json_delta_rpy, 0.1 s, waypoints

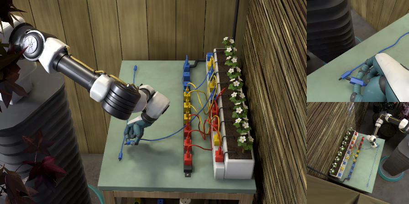R 132 -412 58, -61 -5 -79, 40 84 -36, 1, tips 18 34 107, 19 56 107, 7 45 63, -11 43 56, -22 42 51. Base. Camera -782 -1081 1242, 65 39 -65, 49 -87 -4

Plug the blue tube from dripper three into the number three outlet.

{"arm": {"position": {"x": 0.9, "y": -0.2, "z": 0.2}, "rotation": {"roll": 0.0, "pitch": 0.2, "yaw": 0.0}, "grip": 0.00, "thumb": {"thumb_x": 1.9, "thumb_y": 12.9, "thumb_z": -6.8}, "index": {"index_x": 2.2, "index_y": -10.0, "index_z": -5.3}, "middle": {"middle_x": 0.0, "middle_y": -1.3, "middle_z": 0.7}, "ring": {"ring_x": 0.3, "ring_y": -0.4, "ring_z": -0.4}, "little": {"little_x": 0.8, "little_y": -0.9, "little_z": -0.2}}, "base": {"forward": 7.9, "left": 3.1, "turn_left": 0.3}}
